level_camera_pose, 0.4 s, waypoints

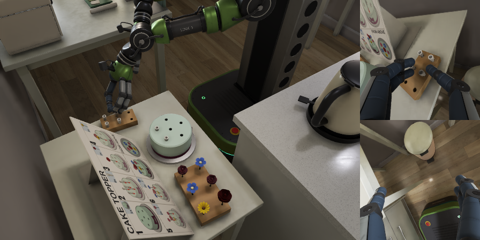R -172 703 879, -24 92 -31, -17 27 95, 126, tips 0 -75 146, 12 74 147, -12 74 147. L -209 671 613, -18 59 -79, -73 45 51, 21, tips 0 20 146, 12 -18 146, -12 -18 147. Base. Camera 730, 0 77 64, 100 0 0
R457676470476592469483527595126t500500500i500500500m500500500 L448668403482559421427545551021t500500500i500500500m500500500 B500500500

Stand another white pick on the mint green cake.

L448671403482559421426545550021i500501500m500501500
